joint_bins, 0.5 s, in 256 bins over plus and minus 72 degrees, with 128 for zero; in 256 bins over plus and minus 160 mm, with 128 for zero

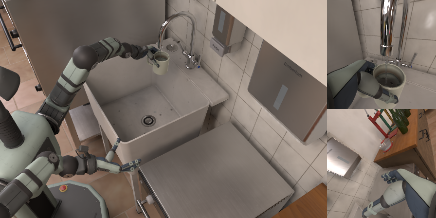R joints 146 23 74 132 50 34 104, 453 60 1077, 42 91 -1, 83 -39 -40, 81, tips 13 -10 103, 18 89 104, 3 90 105, -11 90 102. L joints 149 12 -74 105 -33 9 67, 407 650 989, 73 4 -68, 6 -100 0, 73, tips 12 2 105, 18 -86 105, 3 -80 107, -10 -79 102. Torso joints 570. Camera 697 -438 1941, -15 63 -76, 97 25 1

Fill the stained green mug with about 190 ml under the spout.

128 128 128 128 128 128 128 255 128 128 128 128 128 128 128 128 128 128 128 128 128 128 128 128 128 128 128 182 128 128 128 128 128 128 128 128 128 128 128 128 128
